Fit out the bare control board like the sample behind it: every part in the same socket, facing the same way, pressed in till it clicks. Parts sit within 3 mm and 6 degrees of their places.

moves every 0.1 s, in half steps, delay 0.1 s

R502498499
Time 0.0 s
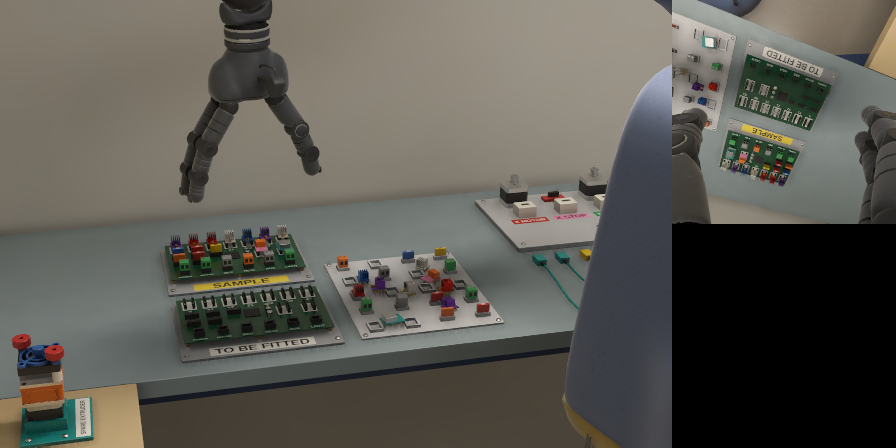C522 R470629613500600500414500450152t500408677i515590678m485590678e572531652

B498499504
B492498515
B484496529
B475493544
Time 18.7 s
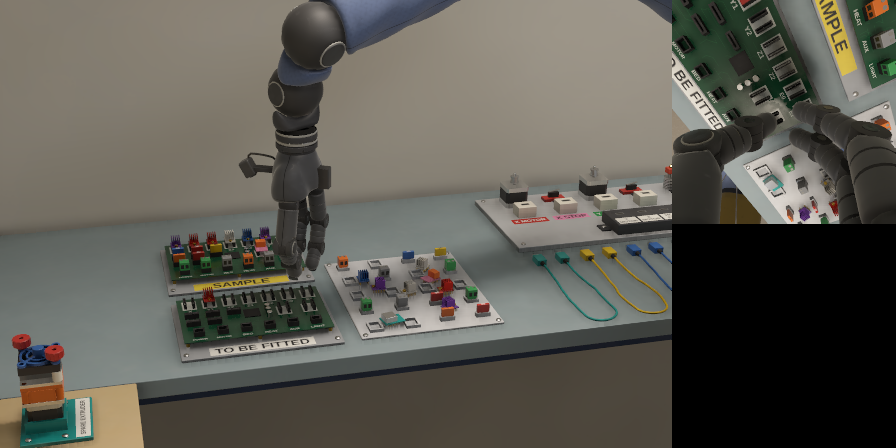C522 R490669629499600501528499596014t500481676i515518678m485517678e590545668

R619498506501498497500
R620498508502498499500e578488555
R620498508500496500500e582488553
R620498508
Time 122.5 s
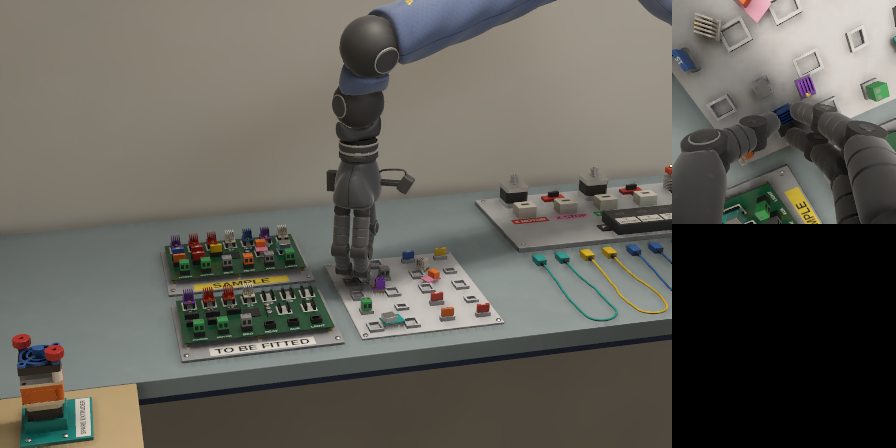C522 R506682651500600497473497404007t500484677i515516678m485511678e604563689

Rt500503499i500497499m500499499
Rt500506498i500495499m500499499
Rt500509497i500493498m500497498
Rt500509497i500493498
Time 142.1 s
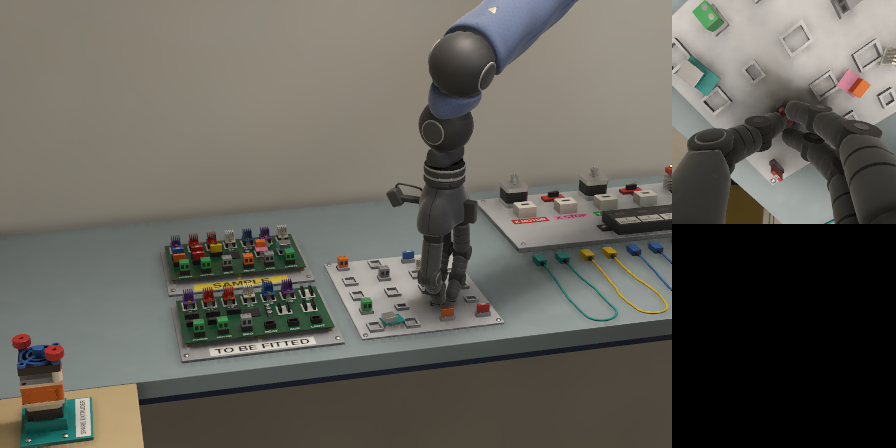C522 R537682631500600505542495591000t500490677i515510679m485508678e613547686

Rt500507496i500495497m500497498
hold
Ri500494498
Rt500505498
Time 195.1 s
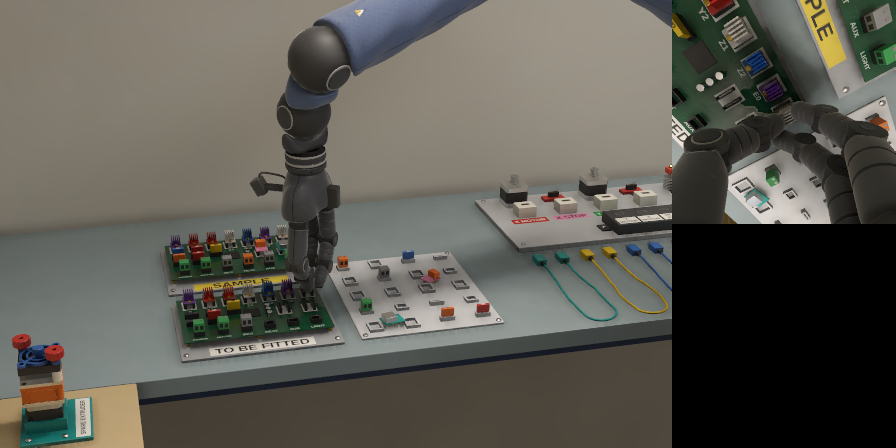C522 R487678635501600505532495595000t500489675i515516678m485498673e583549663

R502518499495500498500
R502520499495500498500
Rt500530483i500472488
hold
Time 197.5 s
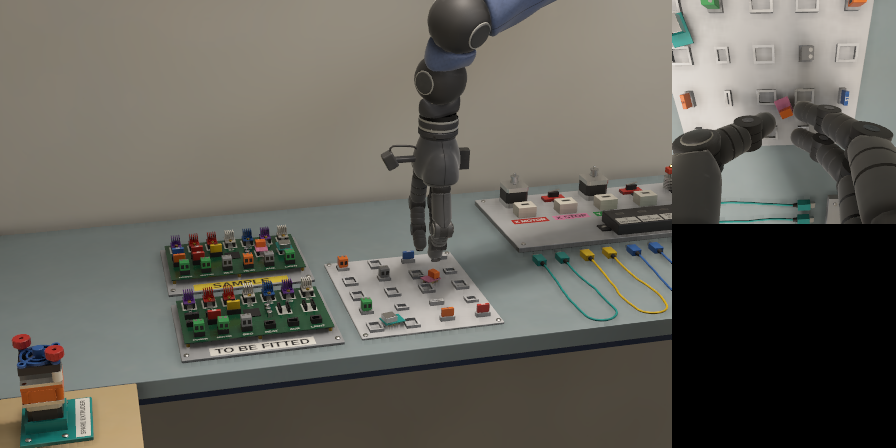C522 R536673652498600501482498598016t500480677i515519678m485518678e629546694

R504512498
hold
R501498497
hold
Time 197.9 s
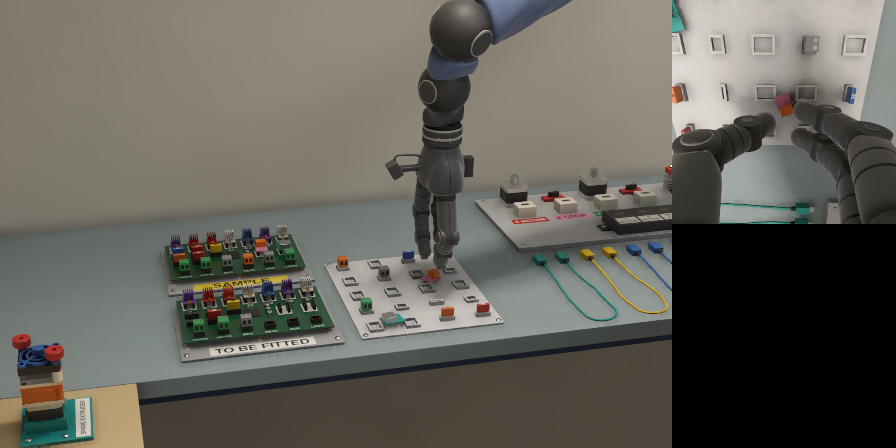C522 R536675652499600501481499598016t500480677i515519678m485518678e629548695

hold
R502506499501500502500
R502514499
R504520498503502501500
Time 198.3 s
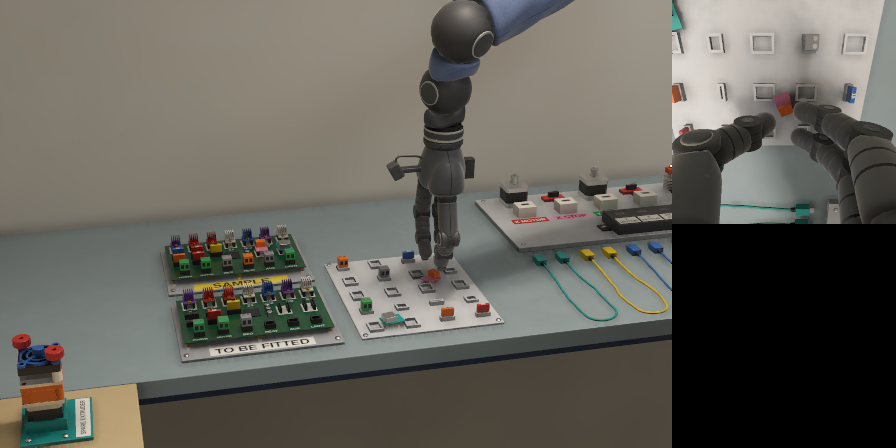C522 R537677652498600501481498598016t500480677i515519678m485518678e629549695

R501522497
R501518497
R501514497
R501508497
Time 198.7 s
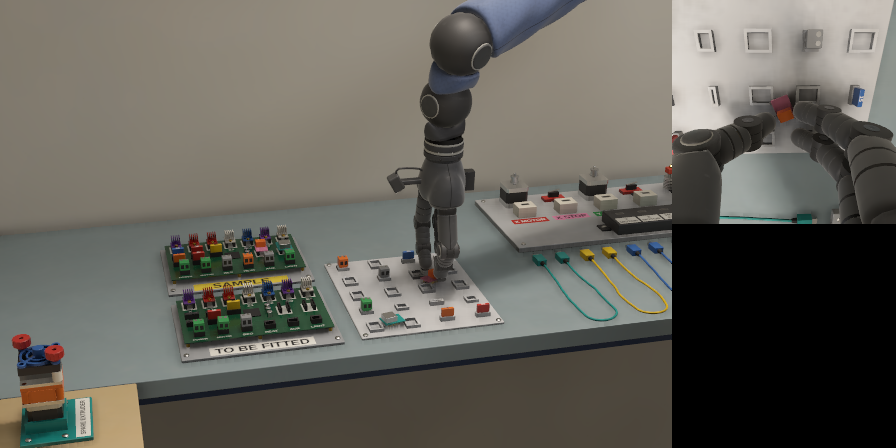C522 R537681652498600502482497598016t500480677i515519678m485518678e627551696

R501506497
hold
hold
Rt500504500i500496500m500496500
Rt500505500i500495500m500495500
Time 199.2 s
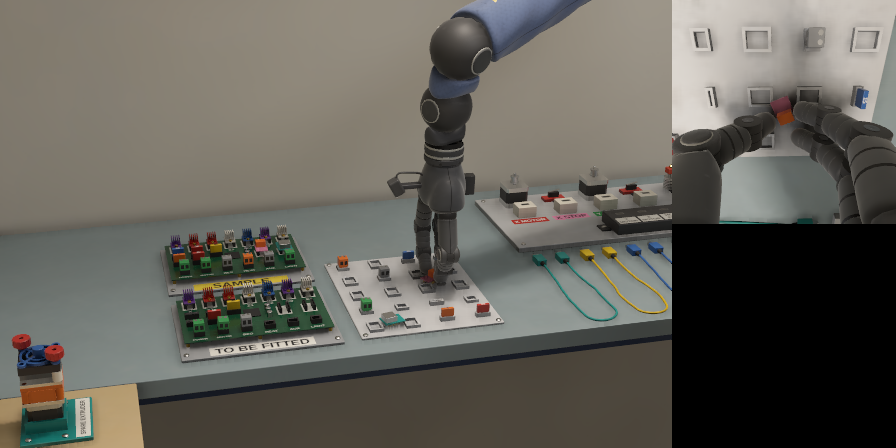C522 R537682652498600502482497598016t500480677i515519678m485518678e627552696

Rt500505500i500495500
Rt500501500i500499500m500495500
Rt500499500m500495500
Rm500495500
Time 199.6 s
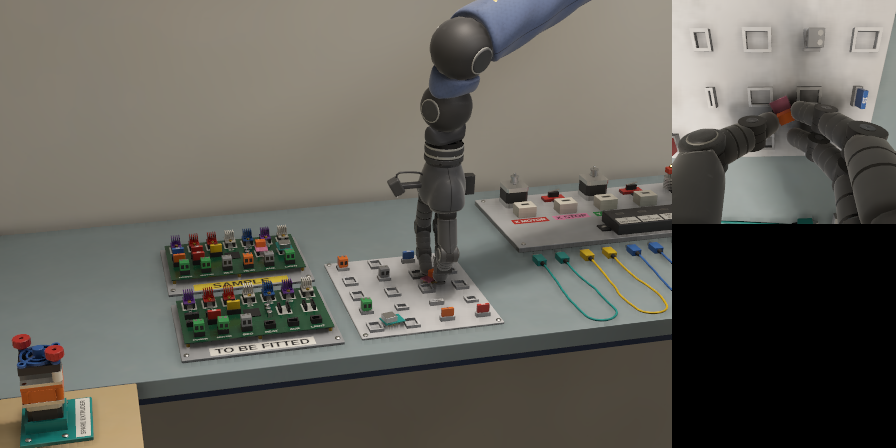C522 R537682652498600502482497598009t500483677i515516679m485513678e627552696

Rm500495500
Rt500504499i500497499m500499499
Rt500507497i500495498m500498498
Rt500509497i500493498m500497498
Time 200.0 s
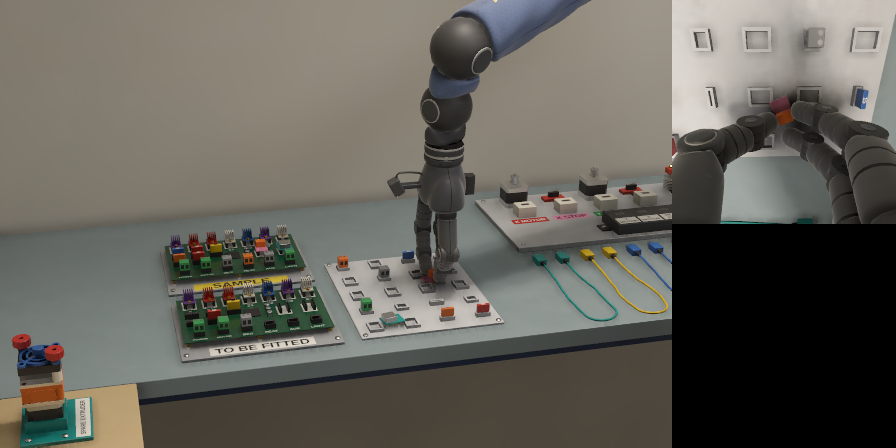C522 R537682652498600502482497598006t500483677i515516678m485508678e627552696

Ri500493497
Ri500492497
R501498497
Ri500491497
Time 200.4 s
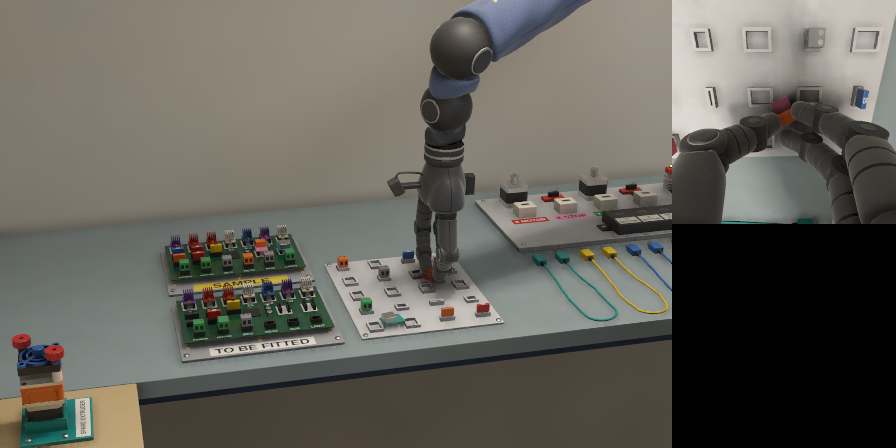C522 R537682652498600502482497598003t500486676i515516678m485505676e627552696

hold
R501496497t500509496i500489496m500497498
R501486497t500519491i500481492m500490495
R501472497t500529484i500473487m500482490
R498460496500502500500i500471486m500484491
R497456495500508500500i500469486
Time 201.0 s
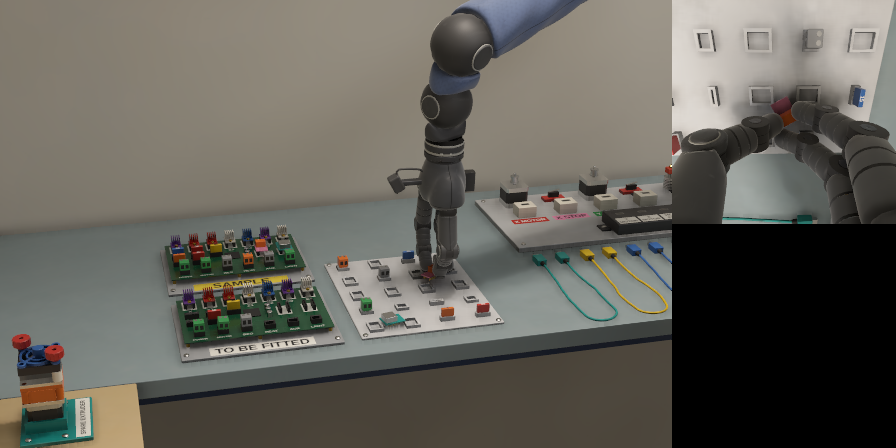C522 R537679652498600502482497598000t500489675i515517678m485499673e628550696

R490456494502526499500t500527485e497480490
R483458488502546499500i500469485m500488494e486482485
R472468485504566498500
R469484482504580498500
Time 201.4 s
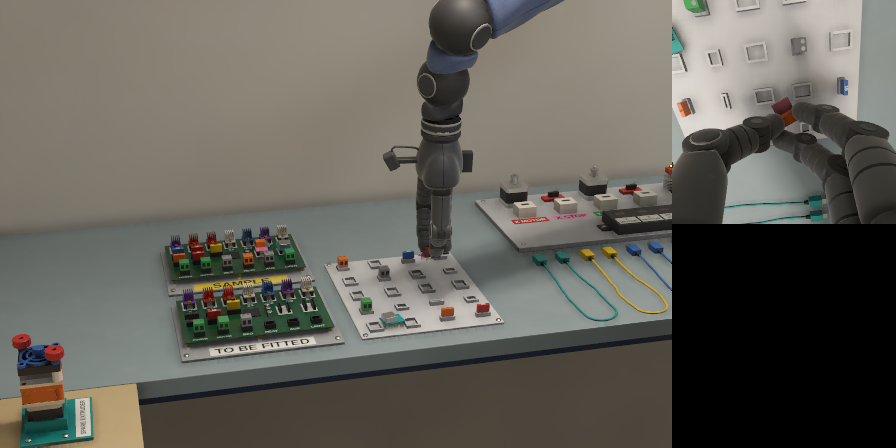C522 R534670651498600503506497600000t500489675i515517679m485498673e626546693

R465494479504588498500
R465496479504592498500e448514481
R465498479504592498500i500467484m500487493e447514479
R465498479504590498500e450500471
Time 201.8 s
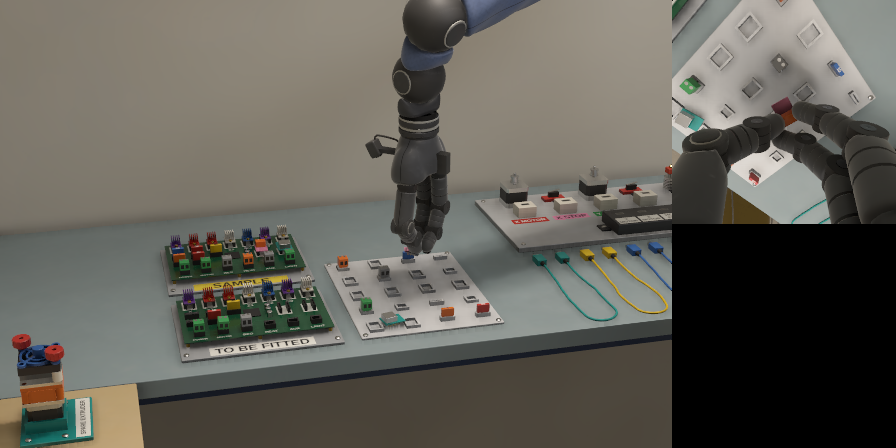C522 R527669647503600505565494576000t500489675i515517679m485498673e615548689

R466498481503590496500e453494468
R464496482503590496500e457504477
R465498479501590497500e462510481
R466498481501592497500e465504479
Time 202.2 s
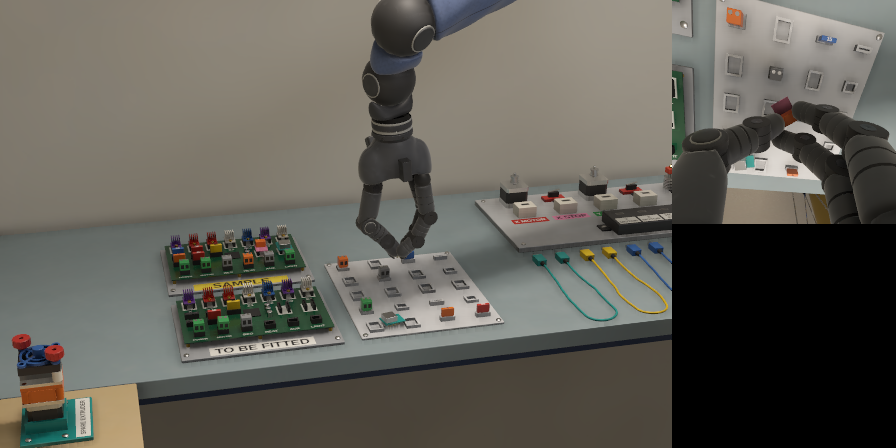C522 R519669643508600502597491521000t500489675i515517679m485498673e606548683

R466496481501592497500e471512487
R464496482499592498500e478530500
R466498481499592498500e481530503
R467500483499590498500e486516498
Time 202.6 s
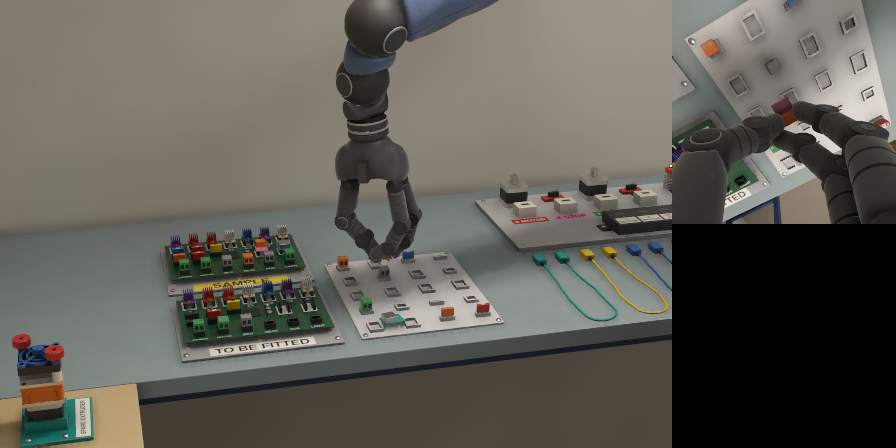C522 R512670640510599496589489456000t500489675i515517679m485498673e601551681

R466496481497590499500e490518503
R468498480497590499500e494536514
R469498482497592499500t500526486i500467483e497546521
R468498480496592502500e500546522
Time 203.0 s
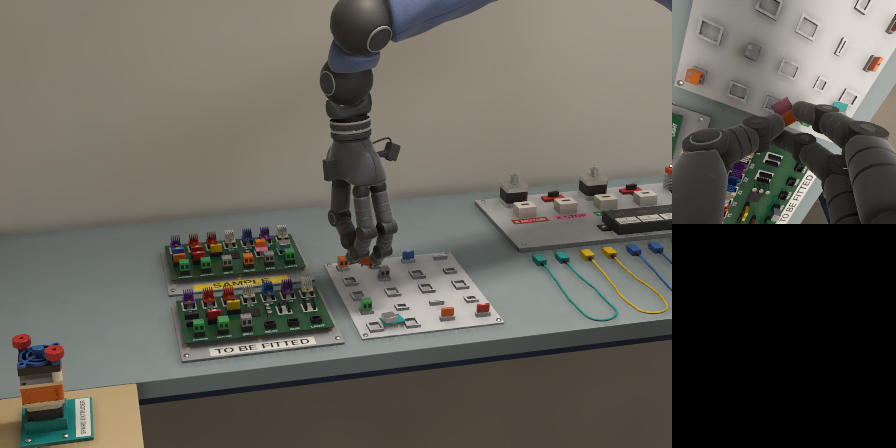C522 R505669636506599489544487411000t500489675i515517679m485498673e600556683

R468498480496592502500
R468496480496590502500
R468498480496592502500
R468498480498592501500e494534510
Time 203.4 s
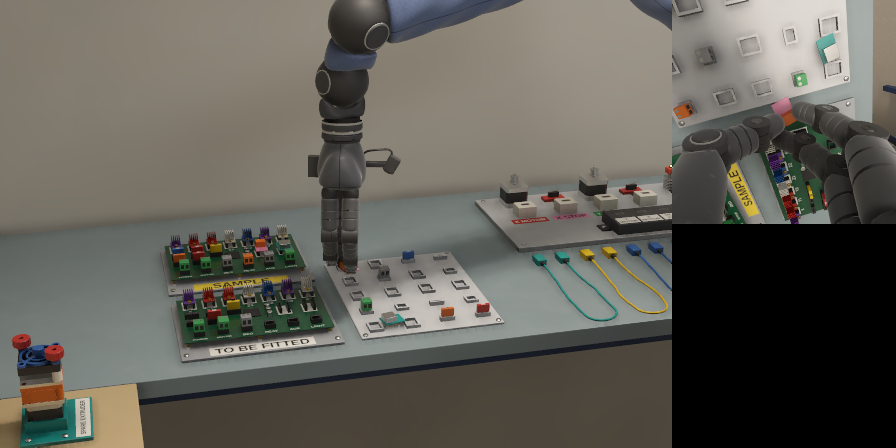C522 R498669632496599485479485403000t500489675i515517679m485498673e600565687

R467498478499592503500e491528504
R466496477499592503500e487526500
R469498477497590504500e483528497
R467498478498590505500e474522488
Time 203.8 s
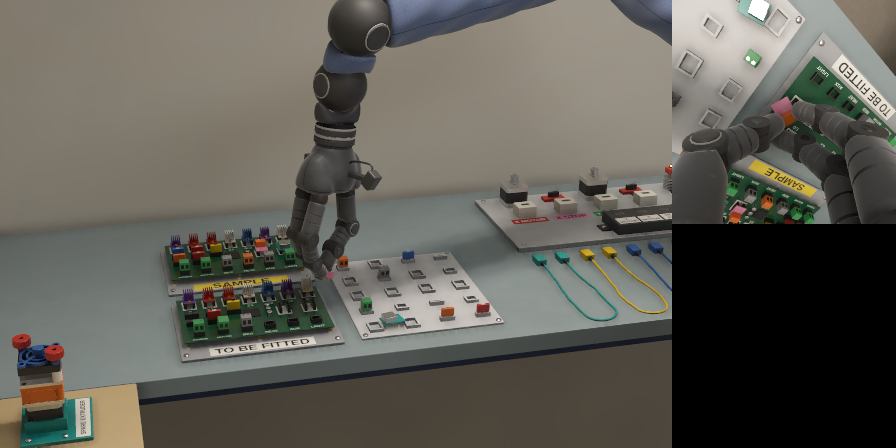C522 R490669629487599490424483437000t500489675i515517679m485498673e597570686

R467500478500590504500e465518479
R469498477500588504500e458508469
R471504478502580504500e459478458
R476512483502570504500t500525486i500466482e462454450
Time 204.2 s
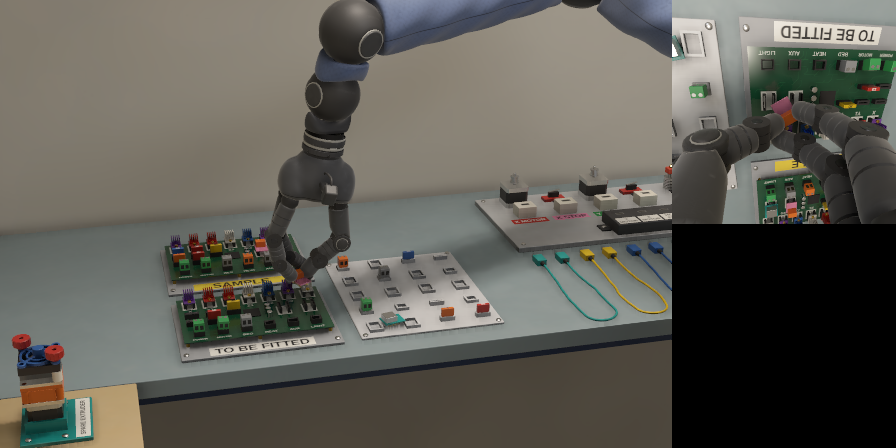C522 R483670625480598500402480496000t500489675i515517679m485498673e590569680

R483520488502548504500e470470461
R491526491501528502500e476502478
R498524496500514500500
R499512498
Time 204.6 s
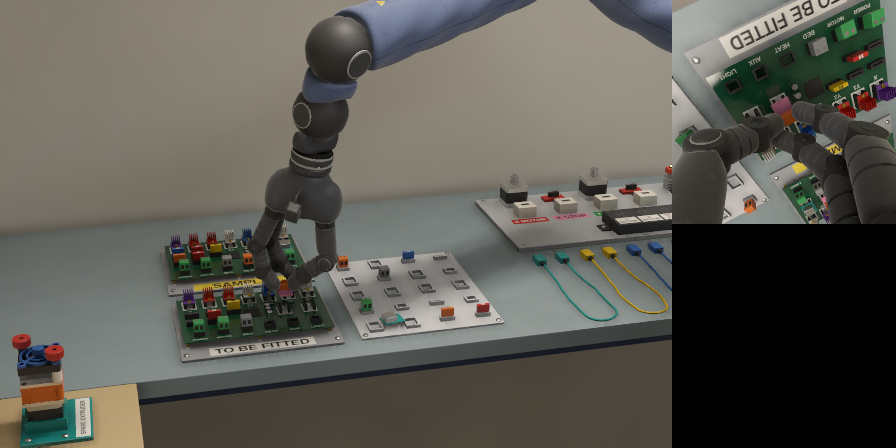C522 R480675623481598507406479526000t500489675i515517678m485498673e585566674

R502502499
R501498497
hold
hold
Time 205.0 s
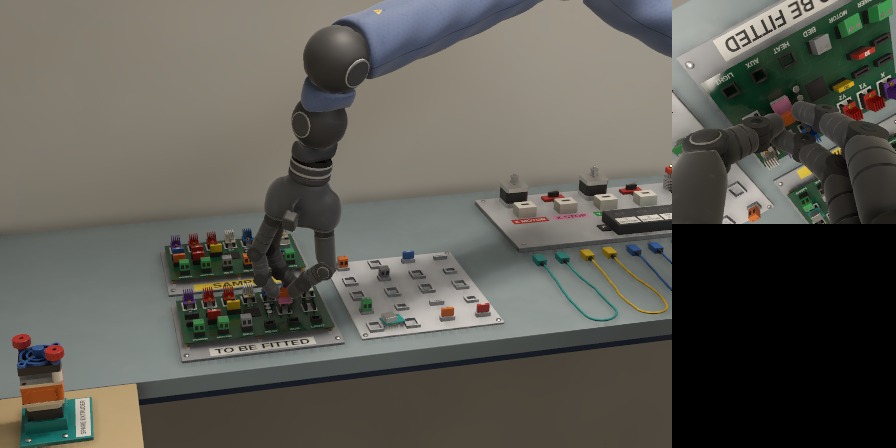C522 R480676623480598507406479527000t500489675i515517678m485498673e585567674

R502498499502500504500
R503500501504502507500
R503502501
R500502500502500504500
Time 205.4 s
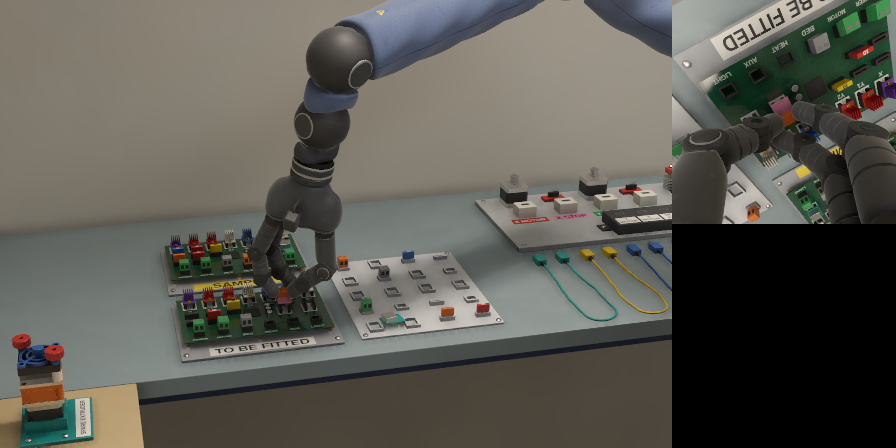C522 R480677624478597508407477527000t500489675i515517678m485498673e585567675

R498504501
R500506500
R502510499
R503512496
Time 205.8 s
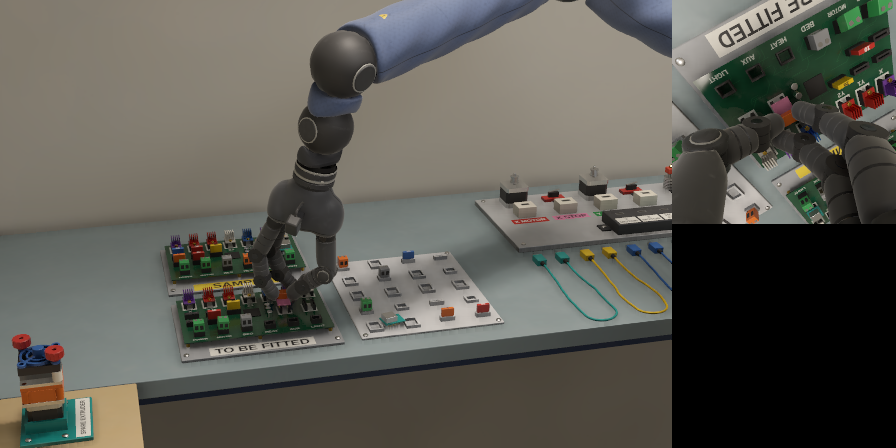C522 R479678624477597509407475527000t500489675i515517678m485498673e586568676

Rt500524488i500465482
R500506496
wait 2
R500512496
R502518495
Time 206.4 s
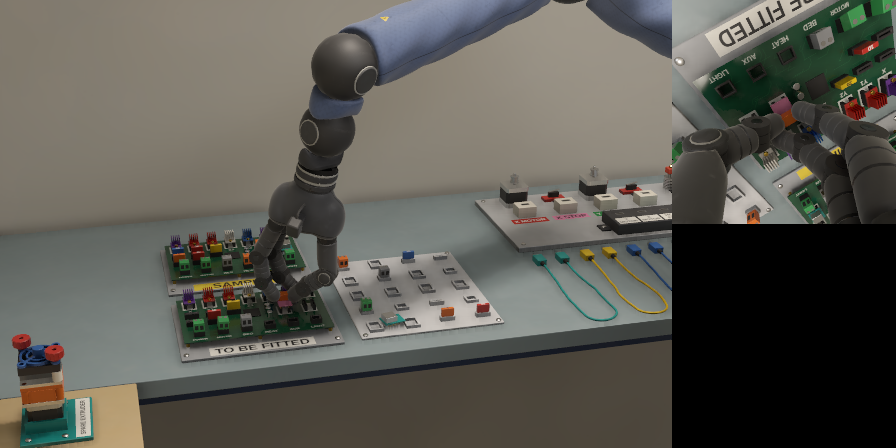C522 R480679624476597509407475527000t500489675i515517678m485497673e586569676

R501522493
R501524493t500529483i500471487
R501520493
hold
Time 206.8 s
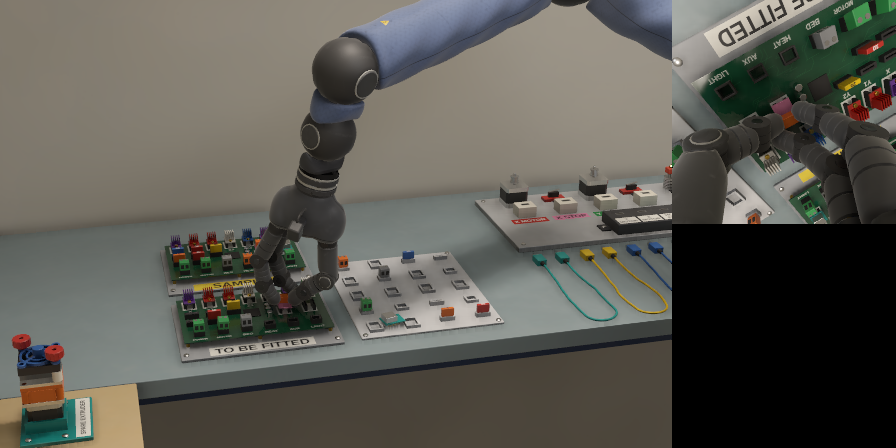C522 R480680624476597509407475527000t500490674i515518678m485498673e586570677

hold
R501504493t500521489i500476491m500490495
R501496493t500507497i500491497m500497498
R499496494t500499500i500501500m500501500
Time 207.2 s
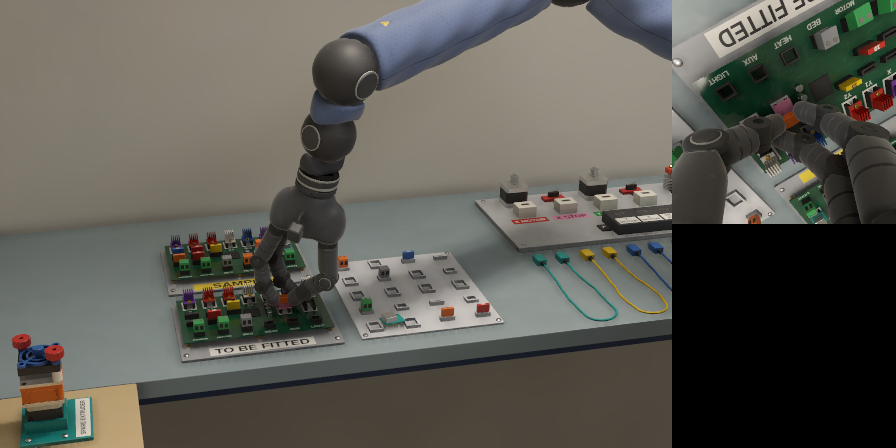C522 R480680624476597509407475527000t500490674i515518679m485498673e586570677

R501494493t500498500i500502500m500502500
R501484493t500497499i500503499m500503500e501492497
R502472495t500503499i500498499m500499500e503484496
R512460496499492498500m500500501e513480505
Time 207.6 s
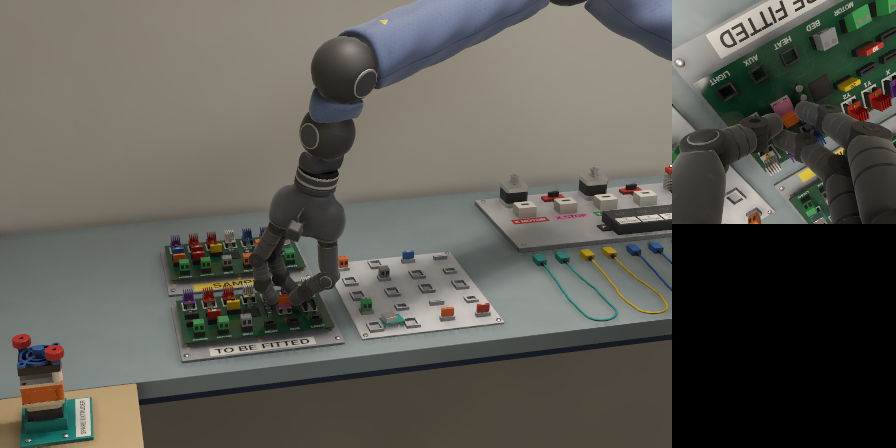C522 R480678624477597509407475527001t500487674i515521679m485500673e586567676

R525458497498482496500t500501501i500494500m500508503e526480516
R547462497497466495500t500499502i500495500m500511504e544482530
R572470496496450493500t500498502i500496500m500511504e558484541
R591482495497434490500t500498501e564486544
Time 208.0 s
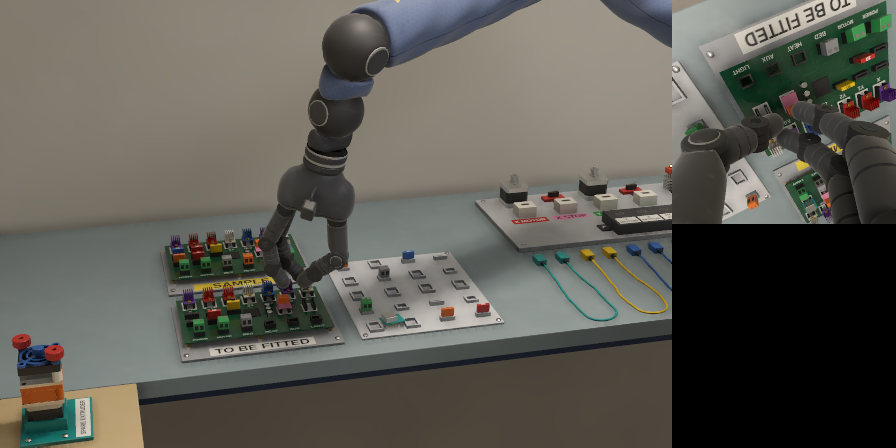C522 R487671623478597504403478510002t500488676i515515679m485508676e595562681

R606490493498424487500t500498500m500504501e567488545
R610496493500420487500e561488537
R610498493502420486500t500499500e551484526
R609500491504420485500e543480519
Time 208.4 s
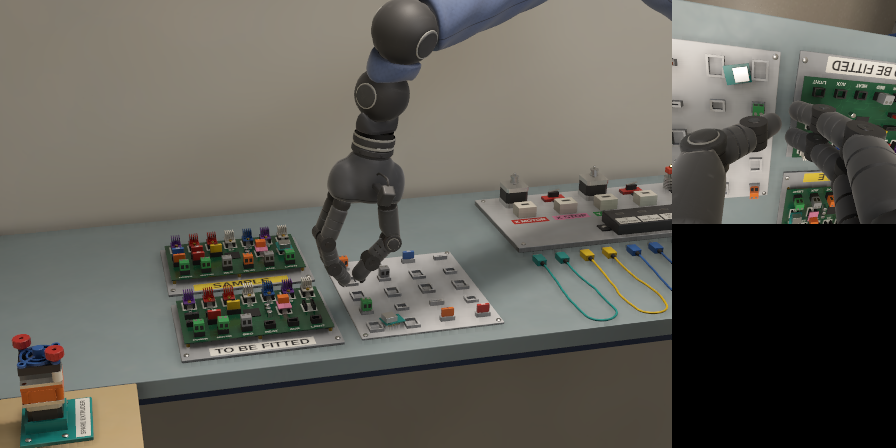C522 R506669622485599495408484465006t500486676i515514678m485513678e605559688

R606500490505422487500e537478513
R596504491505430488500
R581508493506440490500
R559516493505458491500
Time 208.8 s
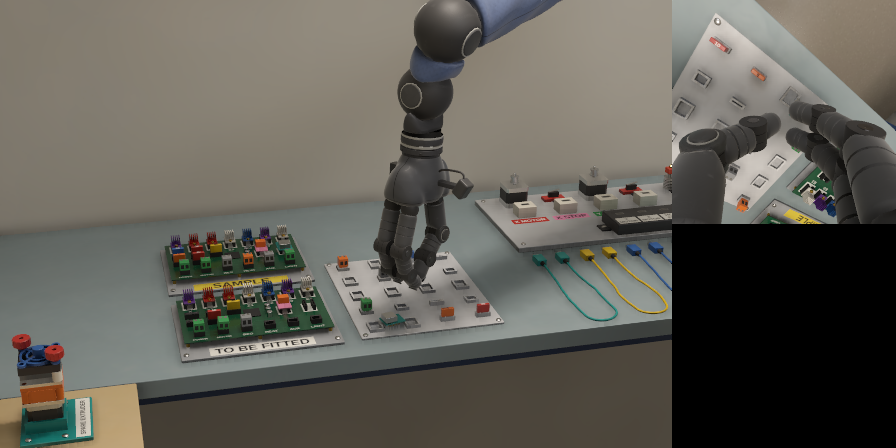C522 R530670621497600494443493418006t500485676i515514678m485513678e615554691

R538520495504472494500
R519518497
R508512498
R501504497500500500500
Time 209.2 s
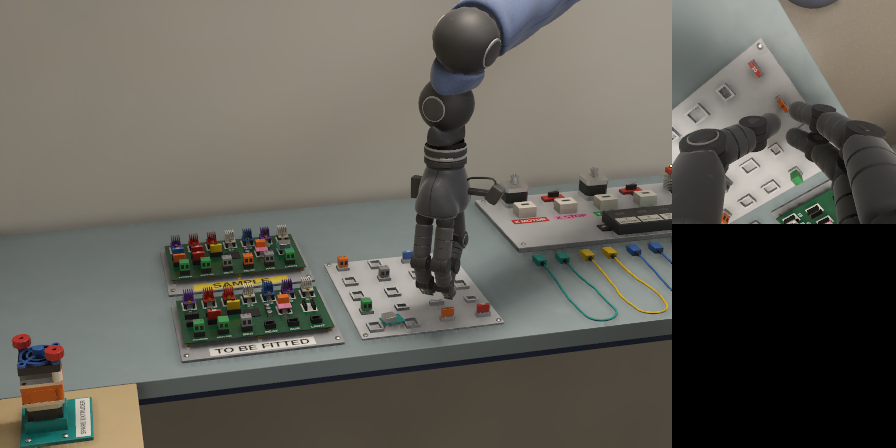C522 R537674621501600496458496409006t500485676i515514678m485513678e615555692

R501500497
hold
hold
R501508497e499506503
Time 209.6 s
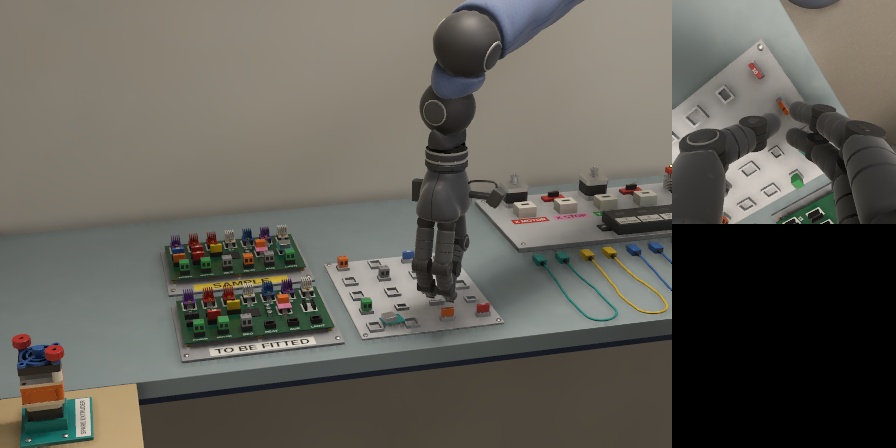C522 R537674620501600496458496409006t500485676i515514678m485513678e615555692

R504516498501500502500e500510504
R504520498e501514506
R501520497e499516507
R500518496e496516506
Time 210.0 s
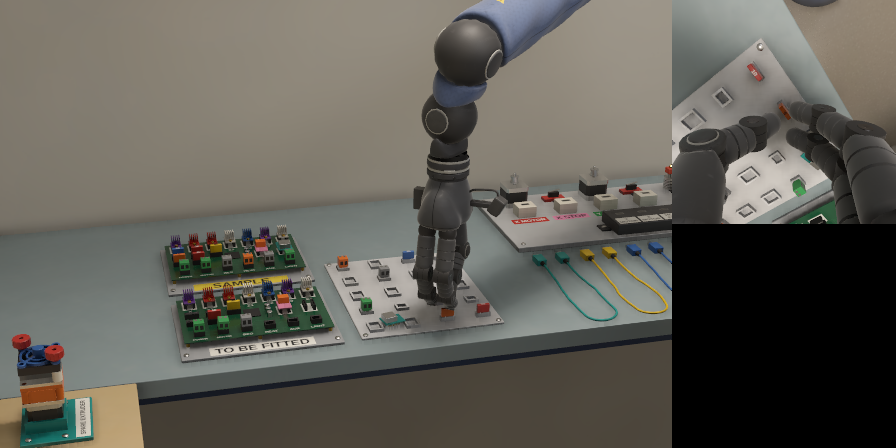C522 R537679621500600496458496409006t500485676i515514678m485513678e614557692

R501514497e499512507
R501510497
R501506497
R501502497
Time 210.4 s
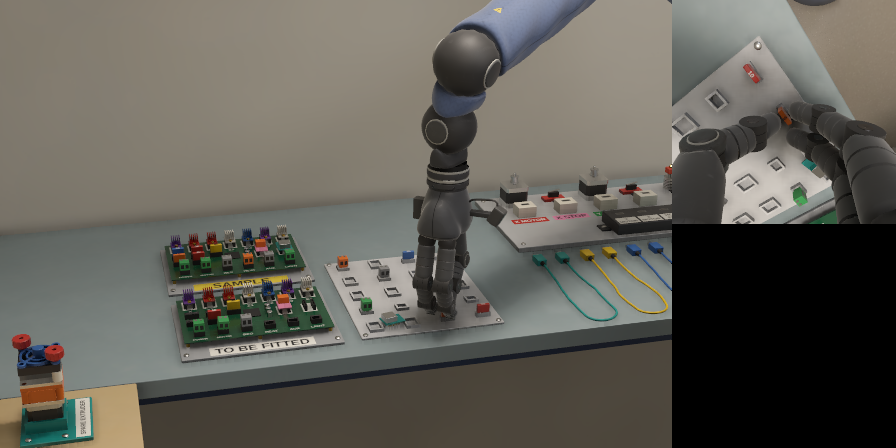C522 R537682620500600496458496409006t500485676i515514678m485513678e613558692

hold
Rt500503500i500495499m500497500
Rt500504500i500494499m500496500
Rm500496500
Rt500504500i500496500m500496500
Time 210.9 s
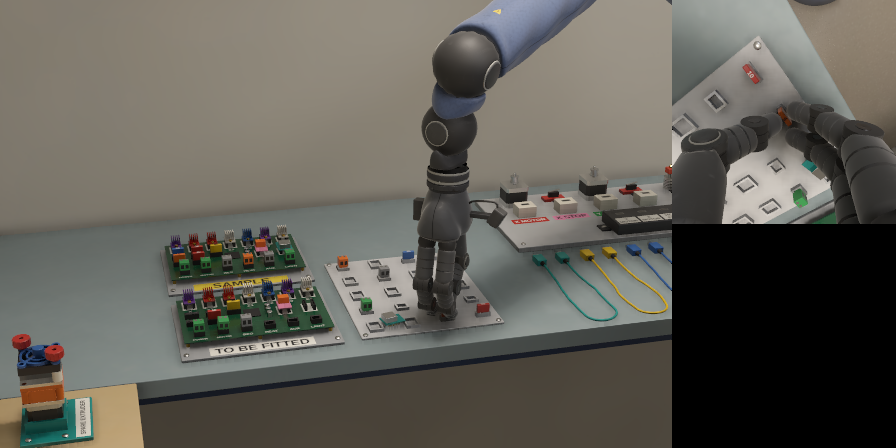C522 R537682621500600496458496409000t500488676i515510678m485510678e613559692

Rt500501500i500499500m500499500
Rt500503499i500498499m500498499
Rt500505497i500495497m500497498
Rt500506497
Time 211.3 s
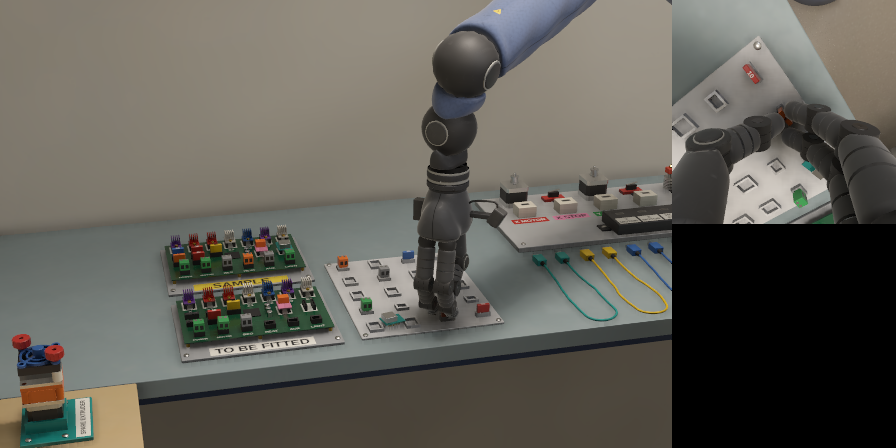C522 R537682621500600496458496409000t500489676i515509678m485508677e613559692

Rt500506498i500494498m500496499
hold
Rt500505498
Ri500493497
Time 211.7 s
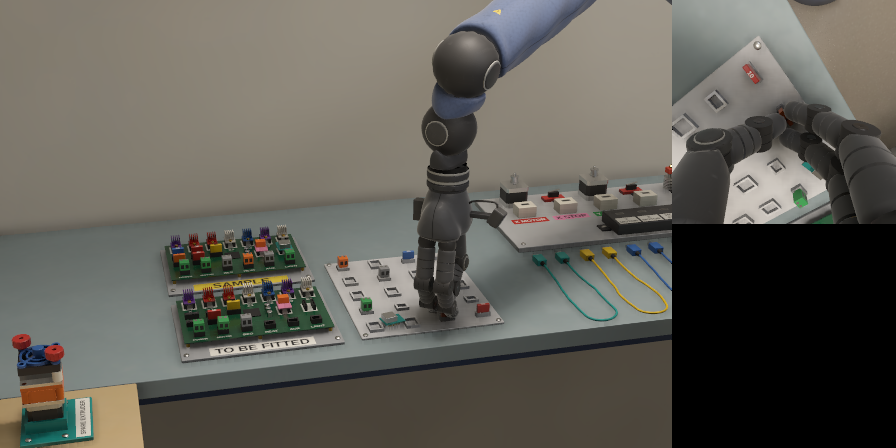C522 R537682621500600496458496409000t500491676i515509678m485505677e613559692

Rt500506497
R501496497t500509496i500490496m500496498
R501486497t500518490i500483492m500488494
R499474498t500528483i500474487m500480489
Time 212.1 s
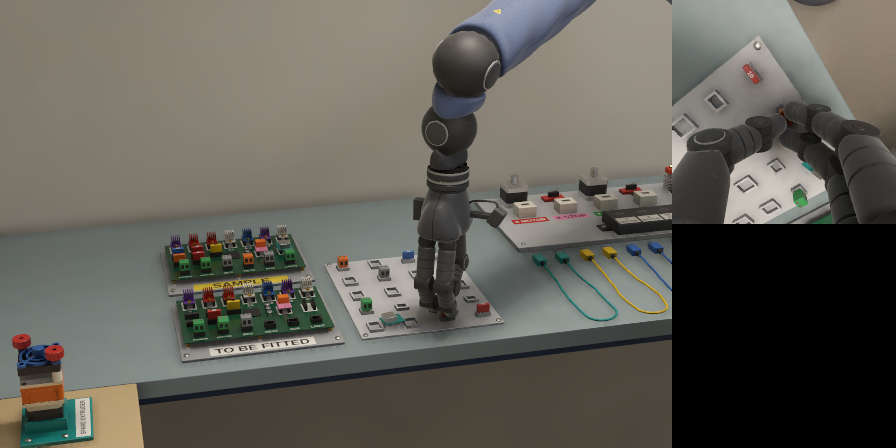C522 R537681621500600496458496409000t500492675i515509678m485504676e613558692

R496464497t500529482i500473486m500480489
R491460495t500527483
R471458494498502501500
R445460493497504499500t500527484e478482478
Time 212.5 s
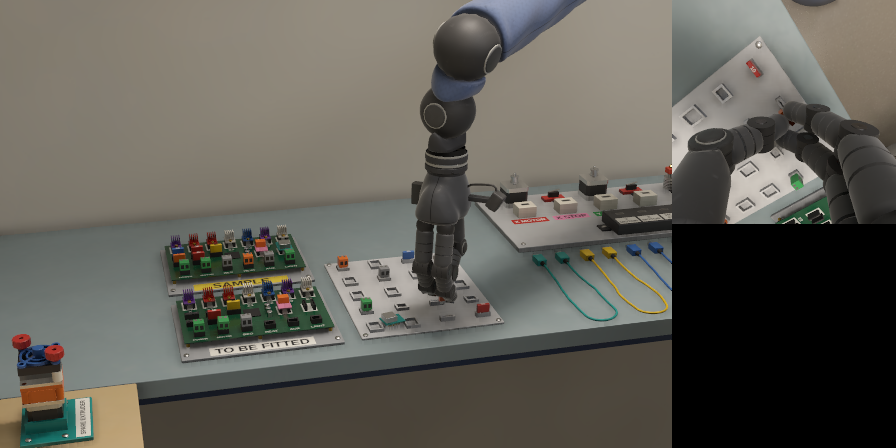C522 R535673620499600495458495409000t500493674i515508677m485501675e614555691

R418470492497504499500
R398482488497506499500
R388492486497506499500
R384496486497506499500e421510448
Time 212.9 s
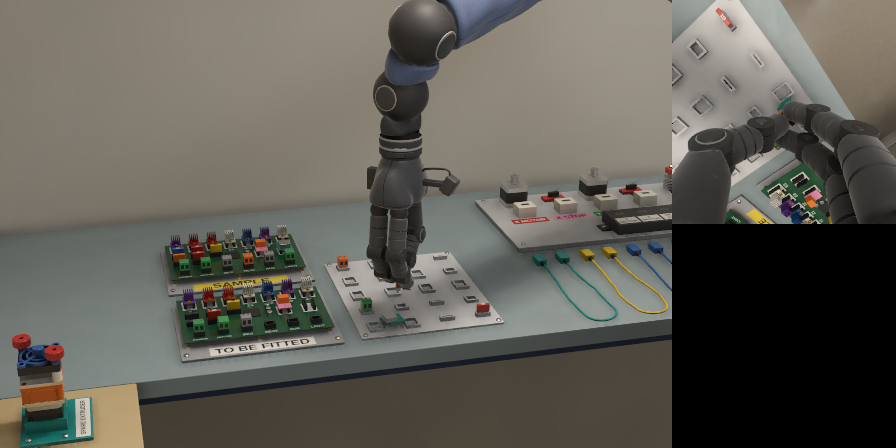C522 R515669618501600493454494411000t500494674i515508677m485501675e602554683

R384498486497506499500e421510443
R384498486497506499500e422516441
R384500486496506500500e423520438
R384498486496506502500
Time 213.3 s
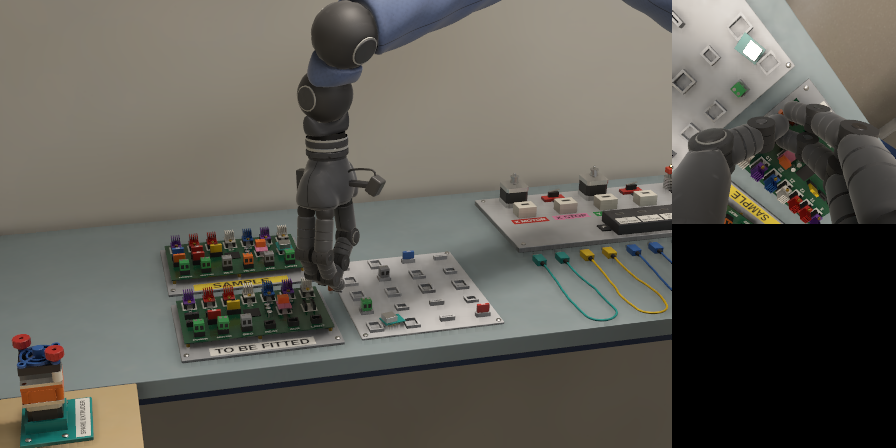C522 R490669616503599489450492414000t500494674i515508677m485501675e585556669

R382496487498506501500
R382498487498506501500
R384500486498506501500
R389502488496506502500
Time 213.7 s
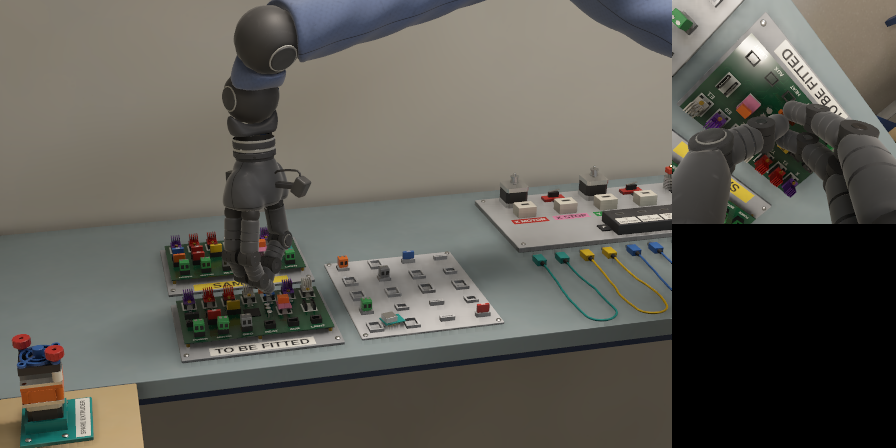C522 R465669613503599486447490416000t500494674i515508677m485501675e568561652

R401508489496506502500t500526484i500473485e426538405
R418514492498506501500
R445522492
R466528494
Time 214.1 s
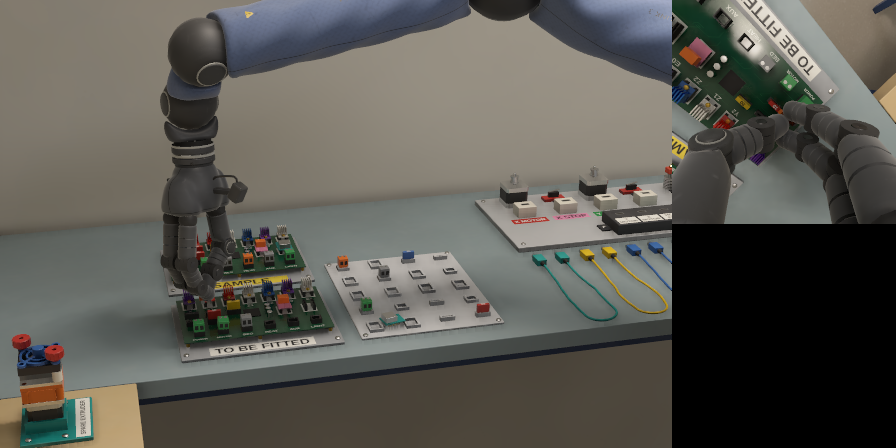C522 R448672611504599484444489418000t500494674i515508677m485501675e555568634

R486524498
R497514499
R502502499
hold
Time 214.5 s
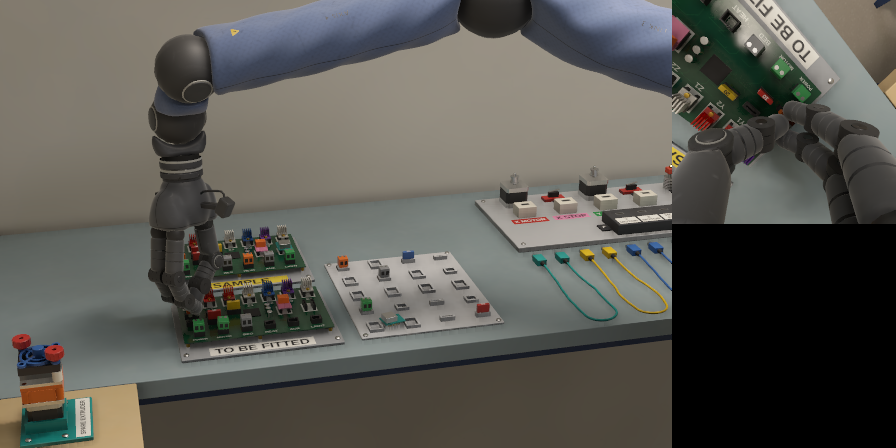C522 R446676611503599484444489418000t500494674i515508677m485501675e554571633

hold
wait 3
R504498498
hold
hold
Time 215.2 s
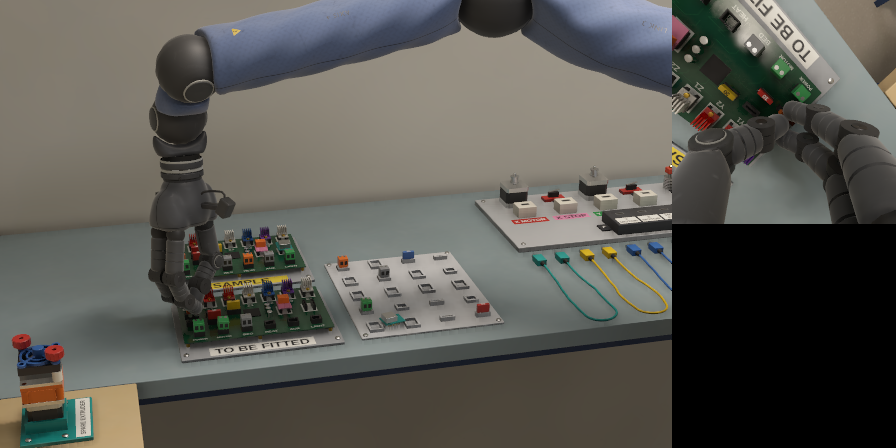C522 R446676611503599484444488418000t500494674i515508677m485501675e554571633

hold
R502500499493502499500t500525485i500472484
R501502502487502497500
R501506502
